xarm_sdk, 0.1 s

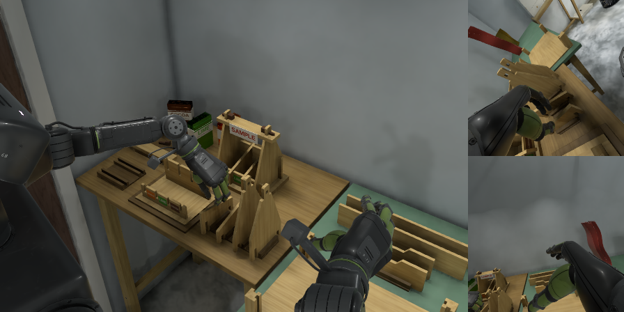R 474 -209 446, 36 76 -55, 92 -18 35, 96, tips 15 -12 123, 21 106 124, 4 106 125, -13 107 122, -28 104 102. L 565 298 106, 17 6 -98, -26 97 1, 20, tips 14 -29 125, 24 -65 125, 6 -64 125, -10 -40 66, -21 -39 60. Base. Camera 5 -589 1027, 47 65 -60, 79 -61 -4
right.set_servo_cartesian([474.1, -208.9, 445.7, 147.4, -49.5, 104.7])
right.set_gripper_position(850)
right.move_thumb(14.9, -11.9, 123.1)
right.move_index(21.1, 105.6, 124.2)
right.move_middle(3.9, 106.2, 125.3)
right.move_ring(-12.6, 106.7, 121.6)
right.move_little(-28.1, 104.4, 102.2)
left.set_servo_cartesian([564.6, 298.0, 106.1, 179.4, 10.1, -165.0])
left.set_gripper_position(180)
left.move_thumb(14.4, -29.2, 124.6)
left.move_index(24.0, -64.5, 125.0)
left.move_middle(5.8, -64.5, 125.4)
left.move_ring(-10.1, -40.1, 66.1)
left.move_little(-21.4, -39.1, 59.7)
base.move(0.0, 0.0, 0.0)

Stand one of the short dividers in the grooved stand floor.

right.set_servo_cartesian([474.5, -208.8, 445.6, 147.3, -49.5, 104.7])
left.set_servo_cartesian([564.5, 300.0, 94.0, 179.9, 10.3, -165.5])
left.move_thumb(14.6, -29.1, 124.5)
left.move_index(24.0, -64.6, 125.0)
left.move_middle(5.8, -64.5, 125.3)
left.move_ring(-10.1, -40.2, 65.5)
left.move_little(-21.2, -39.3, 59.4)
